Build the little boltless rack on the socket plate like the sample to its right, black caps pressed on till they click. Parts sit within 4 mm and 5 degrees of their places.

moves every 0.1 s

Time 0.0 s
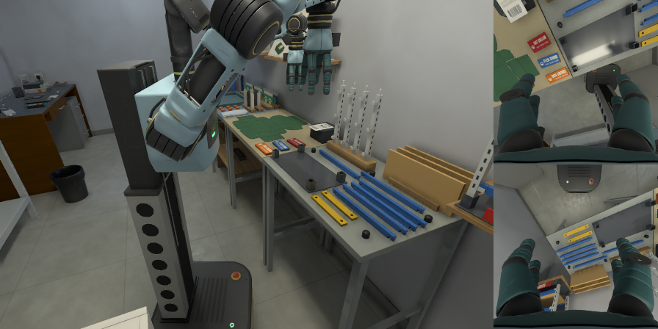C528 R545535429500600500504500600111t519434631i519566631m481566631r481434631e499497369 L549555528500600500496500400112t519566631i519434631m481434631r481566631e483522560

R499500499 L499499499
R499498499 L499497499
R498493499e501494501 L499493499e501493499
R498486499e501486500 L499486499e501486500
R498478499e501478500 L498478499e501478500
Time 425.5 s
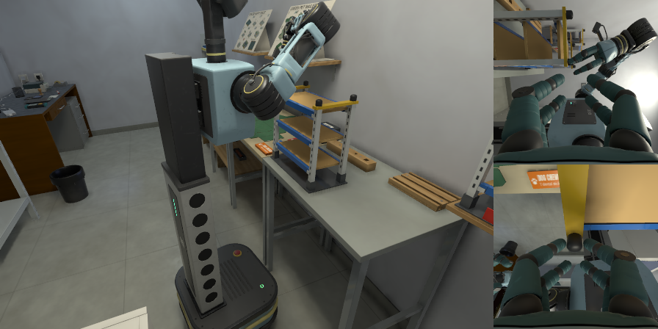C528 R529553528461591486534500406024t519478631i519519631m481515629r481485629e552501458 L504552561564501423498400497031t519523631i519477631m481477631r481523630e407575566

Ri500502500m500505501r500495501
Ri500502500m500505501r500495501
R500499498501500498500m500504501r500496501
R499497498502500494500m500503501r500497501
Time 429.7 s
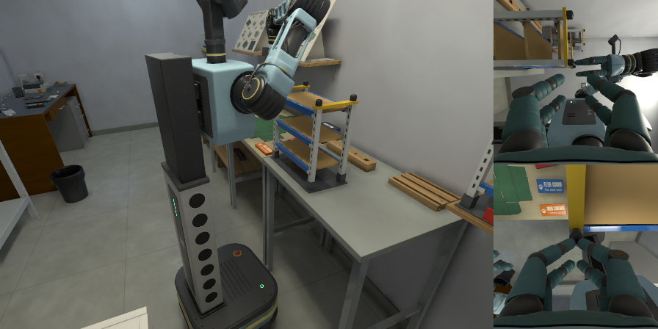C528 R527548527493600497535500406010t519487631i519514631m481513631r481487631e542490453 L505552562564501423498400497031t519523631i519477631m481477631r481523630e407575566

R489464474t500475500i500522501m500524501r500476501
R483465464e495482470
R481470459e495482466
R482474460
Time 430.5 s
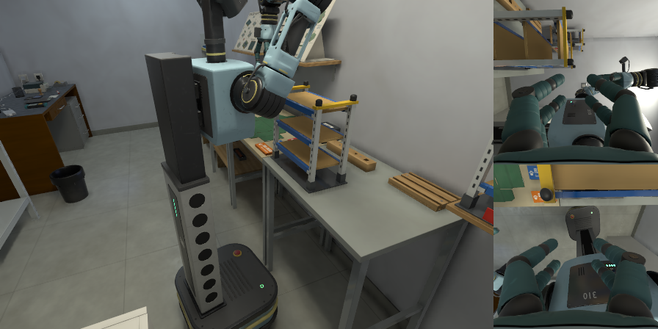C528 R519532509492600498535501406049t519467631i519533631m481533631r481467631e540481436 L504552561564501423498400497031t519523631i519477631m481477631r481523630e407575566

hold
hold
hold
hold
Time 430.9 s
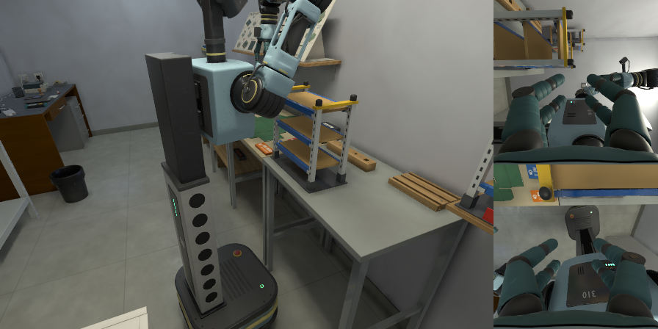C528 R519532509492600497535500406049t519467631i519533631m481533631r481467631e540481435 L504552561564501423498400497031t519523631i519477631m481477631r481523630e407575566

hold
hold
hold
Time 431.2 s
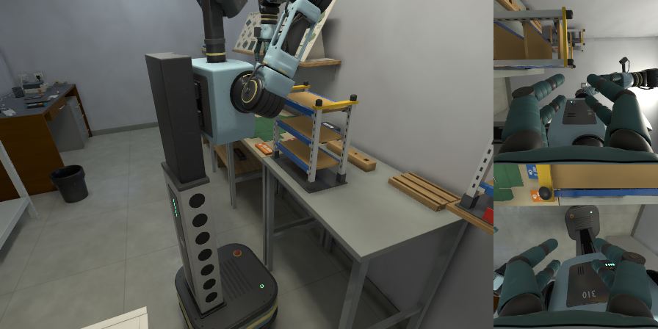C528 R519532509492600497535500406049t519467631i519533631m481533631r481467631e540481435 L504552561564501423498400497031t519523631i519477631m481477631r481523630e407575566

hold
hold
hold
R499499498
done
